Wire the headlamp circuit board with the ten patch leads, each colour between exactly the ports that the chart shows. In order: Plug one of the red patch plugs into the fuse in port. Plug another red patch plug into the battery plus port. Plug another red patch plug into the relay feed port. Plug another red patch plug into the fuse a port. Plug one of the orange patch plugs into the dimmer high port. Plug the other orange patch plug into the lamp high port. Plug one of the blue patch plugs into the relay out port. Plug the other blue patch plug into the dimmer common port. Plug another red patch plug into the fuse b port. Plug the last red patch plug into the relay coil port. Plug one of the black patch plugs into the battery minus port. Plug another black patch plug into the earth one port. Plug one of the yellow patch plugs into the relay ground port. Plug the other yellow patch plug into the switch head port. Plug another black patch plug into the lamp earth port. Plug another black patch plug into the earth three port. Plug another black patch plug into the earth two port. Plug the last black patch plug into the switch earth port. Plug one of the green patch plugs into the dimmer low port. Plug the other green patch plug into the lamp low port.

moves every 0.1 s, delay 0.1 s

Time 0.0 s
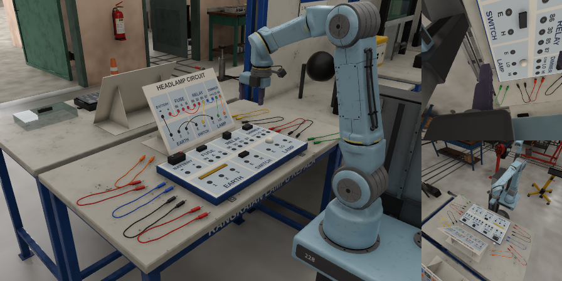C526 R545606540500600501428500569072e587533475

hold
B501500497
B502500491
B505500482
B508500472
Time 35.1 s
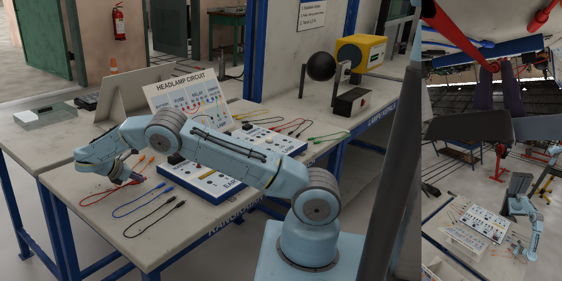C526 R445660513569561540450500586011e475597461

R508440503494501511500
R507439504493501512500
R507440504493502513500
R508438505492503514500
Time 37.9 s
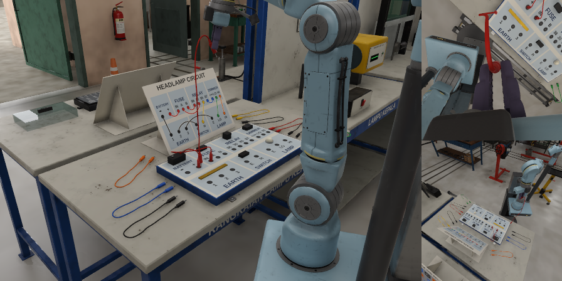C526 R508552503481598497483500598011e564530446

R537500515
R532500519
R528499521
R524500521
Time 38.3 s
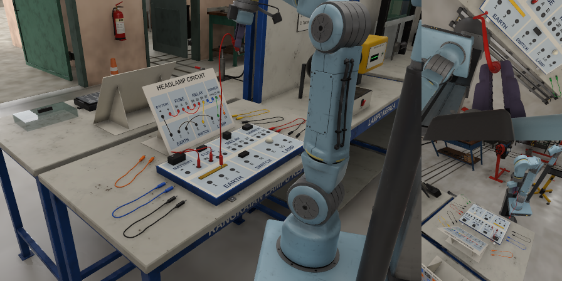C526 R523552510481598497482500598011e568530444

R520500519
R516500516
R513500513
R509500509
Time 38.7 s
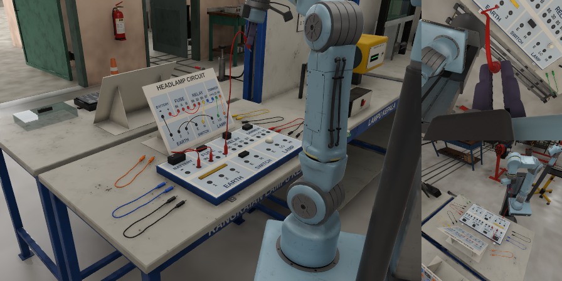C526 R532552517481598497482500598011e566530447

R506500506
hold
hold
R500500500
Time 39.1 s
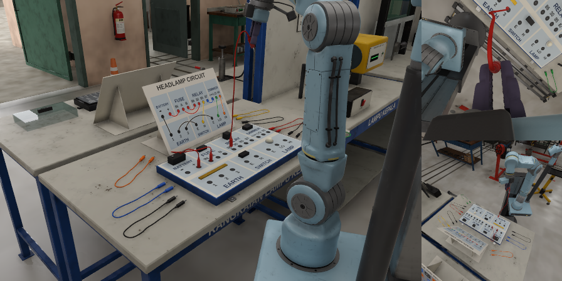C526 R534552519482598497483500598011e565530449

hold
hold
hold
hold
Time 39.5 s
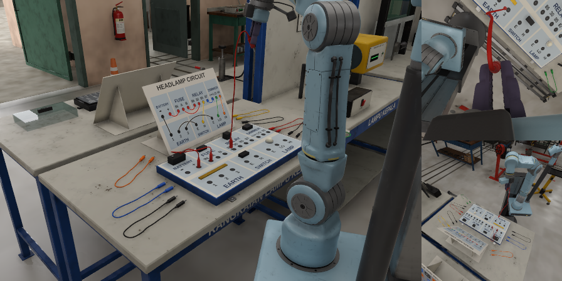C526 R534552519482598497483500598011e565530449

hold
hold
hold
hold
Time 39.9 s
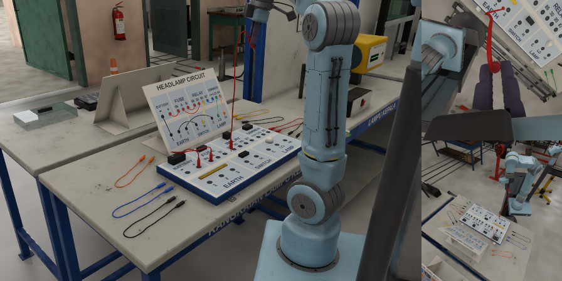C526 R534552519482598497483500598011e565530449

hold
hold
hold
hold
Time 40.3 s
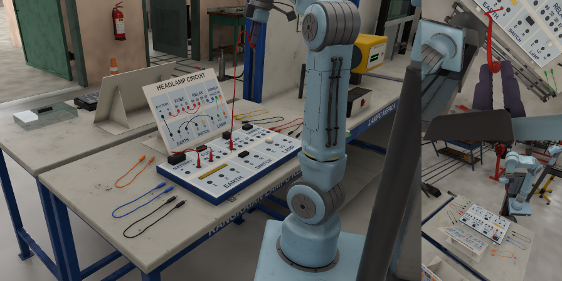C526 R534552519482598497483500598011e566530449

hold
hold
R501508504
R502518507
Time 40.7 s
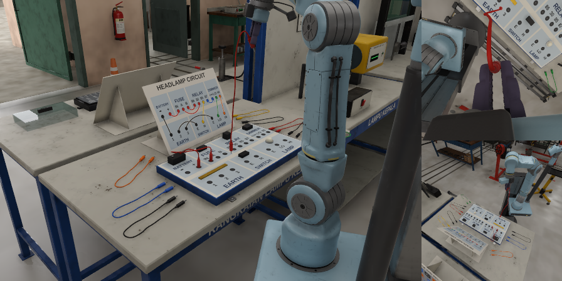C526 R534552520481598497482500598011e566530449

R504527511
R507534514500501500500
R510542517500505500500
R513548520501511501500
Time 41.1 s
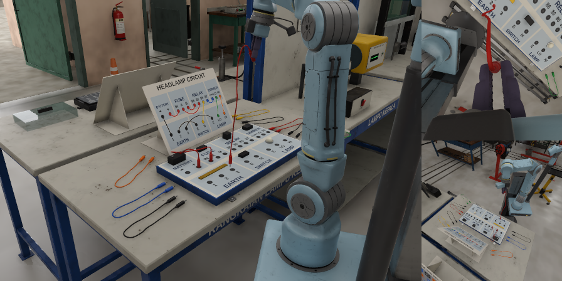C526 R536565525482598496484500599011e565530450

R518548522501517501500
R521546524501521501500
R522546525501524502500
R522545524501525504500
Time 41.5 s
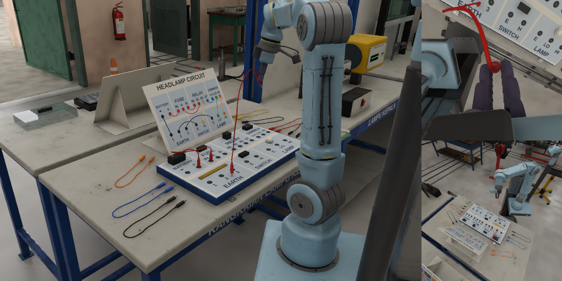C526 R544587535480598502510500599011e564531453

R521544524502524505500
R518544527503523506500
R507542533504521506500
R495538538504518506500
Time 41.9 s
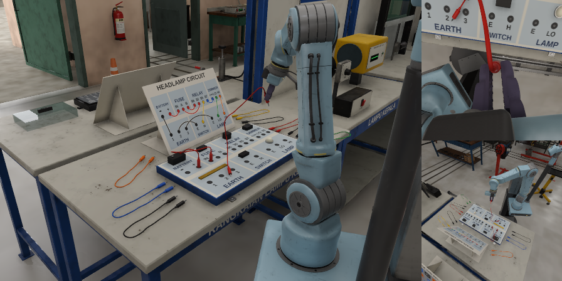C526 R552606546474596513544500590011e560532462

R483532541504513506500
R475528543504510506500
R472526543504508505500
R471527543505507505500
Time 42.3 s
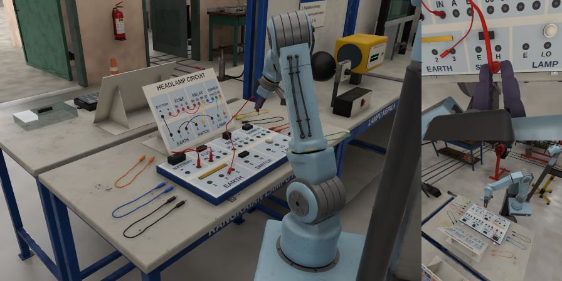C526 R544620564469592523560500580011e551539478

R474531540506507507500
R478536533507506508500e487522531
R486542522507505508500
R493544510507504507500
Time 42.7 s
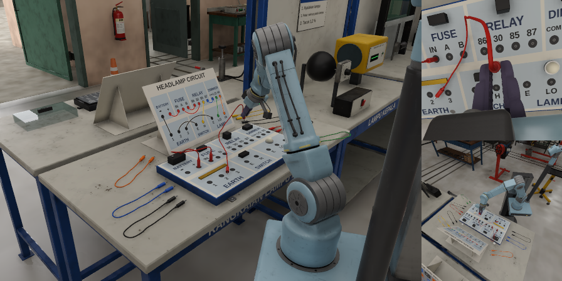C526 R533634580463587533567500574011e543548493

R498542504505502505500
R498539501503501503500
R498530500
R500522499
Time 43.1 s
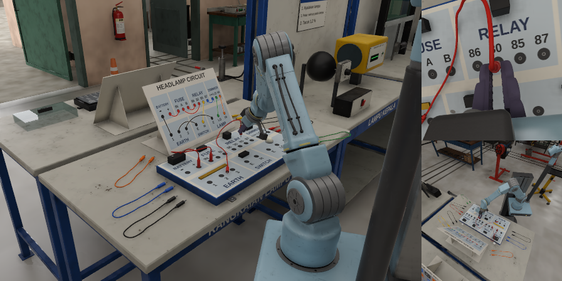C526 R532652582459582540569500572011e545555503

R500512500
hold
hold
hold
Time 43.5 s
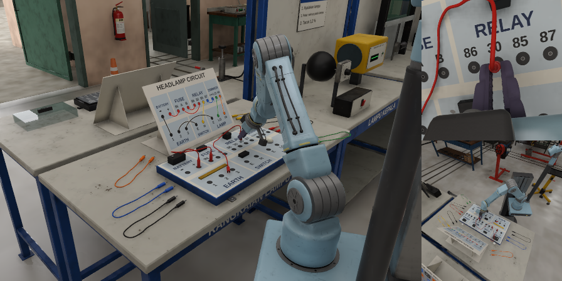C526 R532656582458582540569500572011e546557506

hold
hold
hold
hold
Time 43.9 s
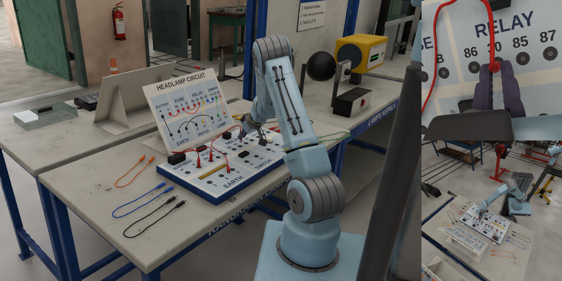C526 R532656582458582540569500572011e546557506

hold
hold
hold
hold
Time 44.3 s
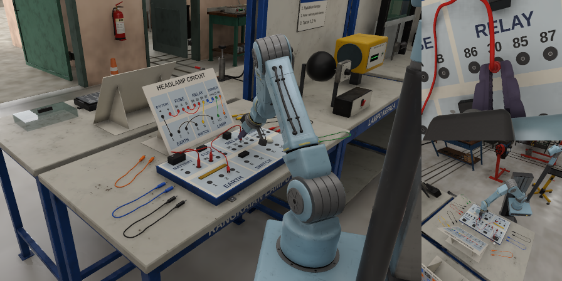C526 R532656582458582540569500572011e546557506

R500502500501500502500
R499505500502500504500
R500508500502500503500
R500510500
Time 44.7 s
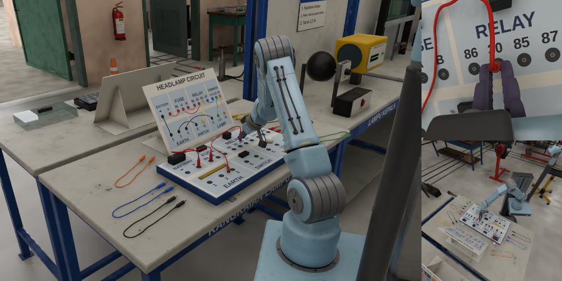C526 R532658582456579542569501572011e547558507

R500510500
R500508500
R500505500
R500503500
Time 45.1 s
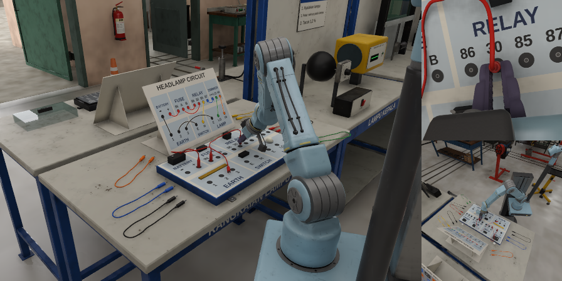C526 R532661582455579542569501572011e547560509

hold
hold
R500506500
R500509500
R500511500
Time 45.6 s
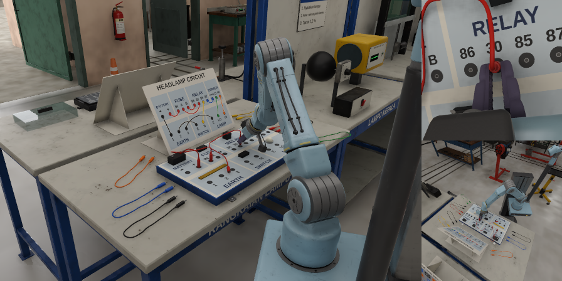C526 R532662582455579542569500572011e547560509

R500511500
R500511500
R500506500
R500503500
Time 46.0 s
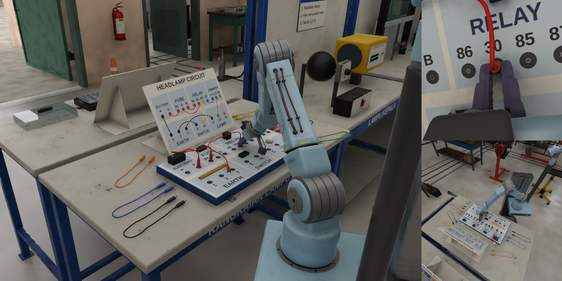C526 R532664582455578543569500572011e547561511

R500501500
R500500500
hold
hold
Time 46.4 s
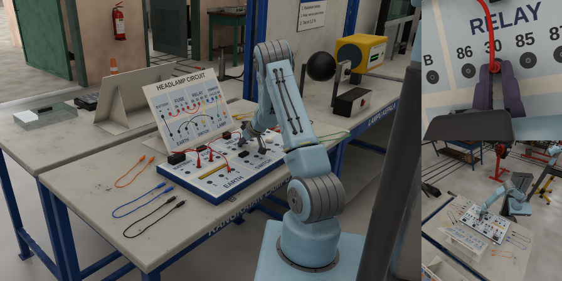C526 R532664582455579542569501572011e547561510

hold
hold
hold
R500500500500500500510
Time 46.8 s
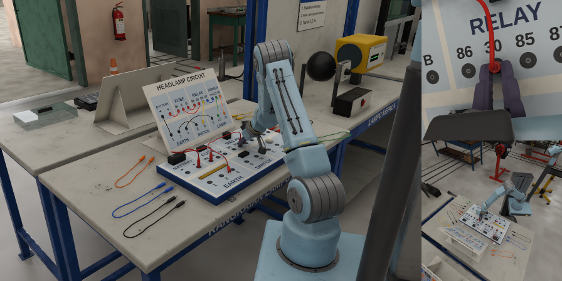C526 R532664582455579542569501572011e547561510

R500500500500500500507
hold
hold
R501500500
